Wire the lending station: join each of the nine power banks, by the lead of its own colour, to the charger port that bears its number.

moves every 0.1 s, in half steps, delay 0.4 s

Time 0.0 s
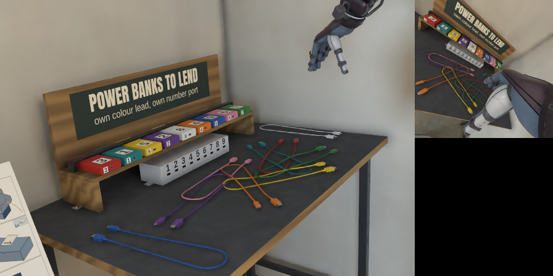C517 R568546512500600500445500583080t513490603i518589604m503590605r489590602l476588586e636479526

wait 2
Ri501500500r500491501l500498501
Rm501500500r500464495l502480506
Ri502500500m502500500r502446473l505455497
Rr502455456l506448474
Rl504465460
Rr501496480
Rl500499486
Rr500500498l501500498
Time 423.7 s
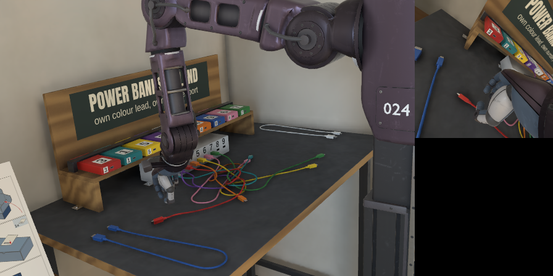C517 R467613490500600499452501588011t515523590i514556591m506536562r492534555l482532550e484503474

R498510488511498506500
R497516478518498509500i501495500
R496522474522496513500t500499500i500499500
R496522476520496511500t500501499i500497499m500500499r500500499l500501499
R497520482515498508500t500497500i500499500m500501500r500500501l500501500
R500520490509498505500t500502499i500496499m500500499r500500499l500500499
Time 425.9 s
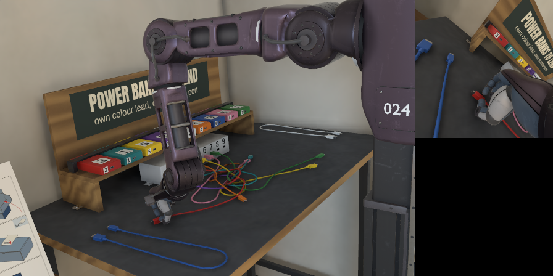C517 R463624488490598518450479584003t515528591i515551592m506536562r492534556l482533550e482521475

R498498498
R496498499
R496498501
R498500502
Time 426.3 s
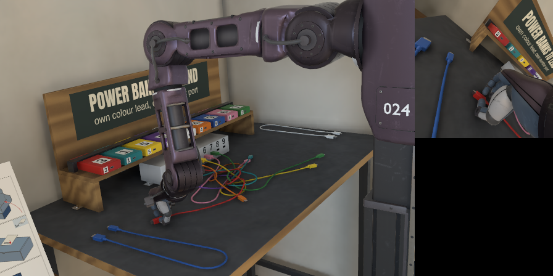C517 R463624489490598518450479584003t515528591i515551592m506536562r492534556l482533550e482522475

hold
R500500500
hold
hold
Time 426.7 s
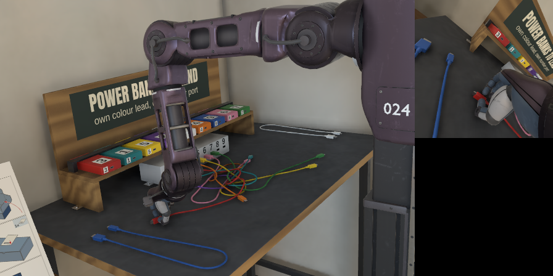C517 R462624489490598518450479584003t515528591i515551592m506536562r492534556l482533550e482522475

hold
R502500498496500499500
R502502498489500494500
R500502500482500489500
R498504502478500487500
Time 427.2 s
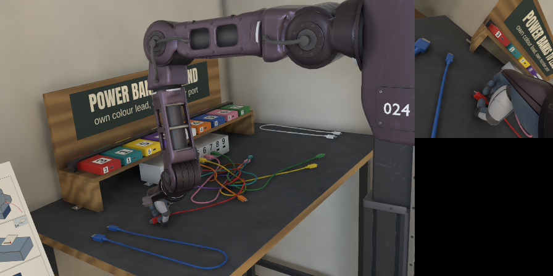C517 R462624490490598518450479584003t515528591i515551592m506536562r492534556l482533550e482522475

R500504500480502489500
R502502498487500492500
R502500498
hold
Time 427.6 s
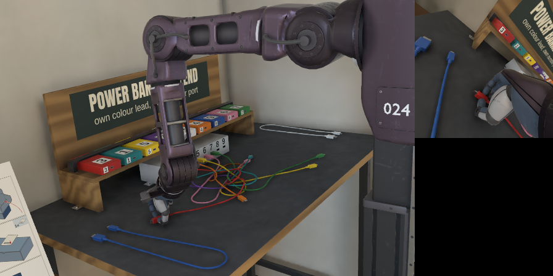C517 R462626490496600506449493586003t515528591i515551592m506536562r492534556l482533550e482518475

hold
hold
Ri499500500
R500500498
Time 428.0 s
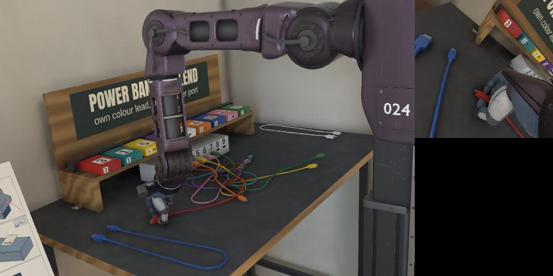C517 R462626489500600500449500586003t515528591i515551592m506536562r492534556l482533550e482516475

R500502498
hold
hold
Rt500504500i500496501
hold
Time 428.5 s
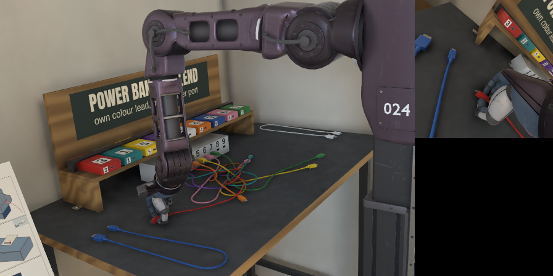C517 R462626489500600500449500586003t515528591i515551591m506536562r492534556l482533550e482517475

R500500498t500504500i501496500
R502500498t500500499i500499499
Rt501504497i501496497m500500498r500500498l500500499
Rt501508495i501492495m500500497l501500498
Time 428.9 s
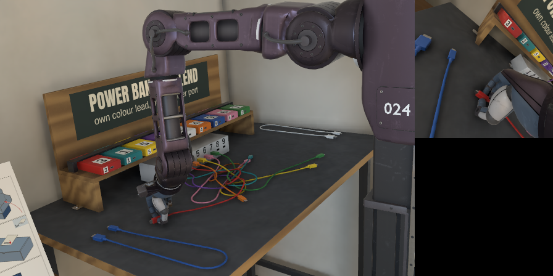C517 R462626490500600500449499586000t515530591i515549592m506536562r492534556l482533550e482516475

Rt501509495r500500497
Ri502491496m500500497l501500498
Rm500500497r500500498l500500498
Rt501509496r500500498l500500498
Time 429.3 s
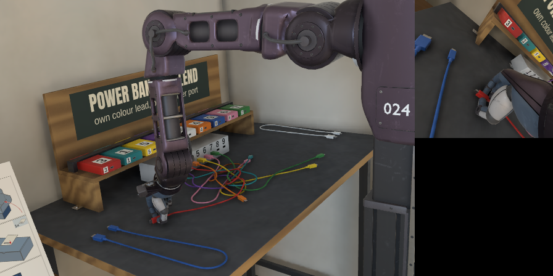C517 R462626489500600500449500586000t515531590i515548591m506536561r492534554l482533549e482517475

Ri501491495m500500497r500500498l500500498
hold
Rt501510495m500500497r500500498l500501498
hold
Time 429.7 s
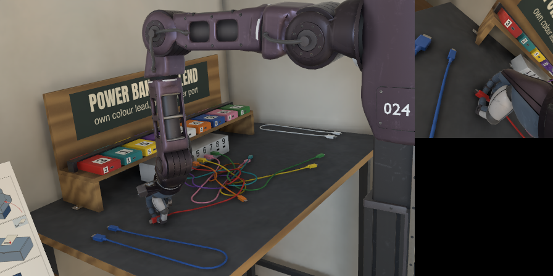C517 R462626490500600500449500586000t515531590i517547591m506536557r492534552l482533547e482516475

hold
Rt501505498i499495497
Rt500499500i500499500m500500501r500500501l500499501
Rt500498500i500502500
Rt500496500i501504500
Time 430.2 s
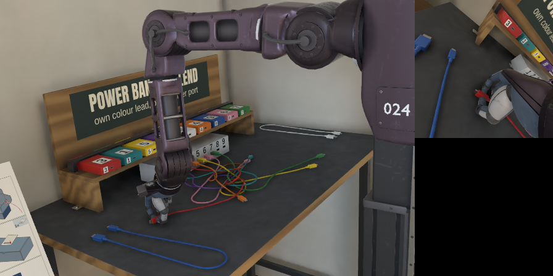C517 R462626489500600500449500586000t515531590i518547591m506537554r492534550l482534545e482516475

Rt500492500i500509500m500500502r500500502l500500501
Ri498510500m500500505r500500503l500500502
Ri496509500m500500505r500500503l500500503
Ri496506500m500500505r499500503l500500503
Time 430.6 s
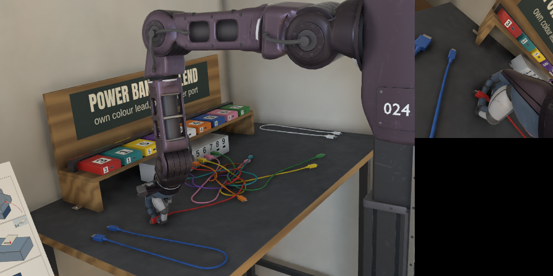C517 R462626489500600500449500586000t515529590i518548591m506536555r492534550l482533545e482516475

Rl500500503
Rt500501500i499499500r500500502
Rt500505499i500495499r500501500l501500500
Rt500508498i501492498m500500497r500500497l501500498
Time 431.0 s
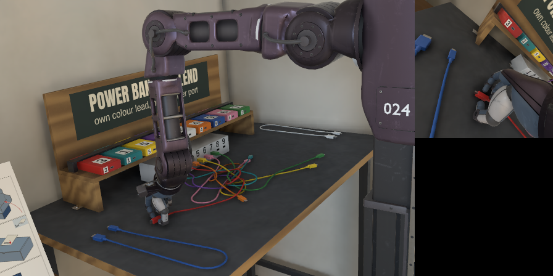C517 R462626489500600500449500586012t515522590i516558591m506536559r492534553l482533548e482516475

Rt500507498i501493498r500500497
Rt500505498i501495499l501500498
Rt499494501i499503502m499500503r500500502l500500502
Rt499493502l500500502
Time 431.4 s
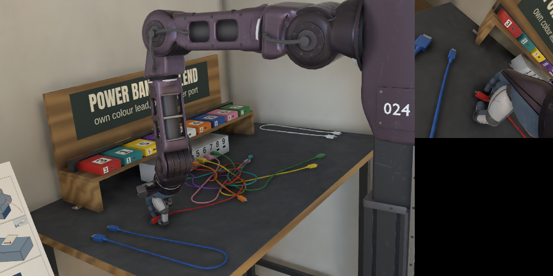C517 R462626490500600500449500586009t515524590i514557591m506536561r492534555l482533550e482517475

hold
Rt500497501i500502501r500500501l500500501
Ri500502501r500500501
R502494498
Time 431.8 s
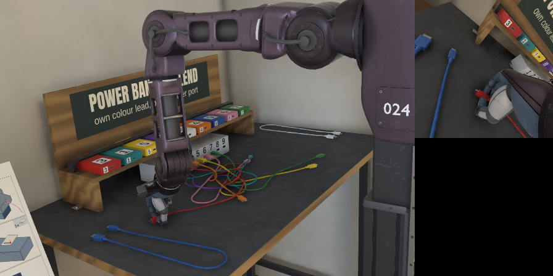C517 R462626489500600500449500586004t514527589i515553590m505536560r492534553l483533549e482517475

R502480500
R504464501
R513450504
R517448507
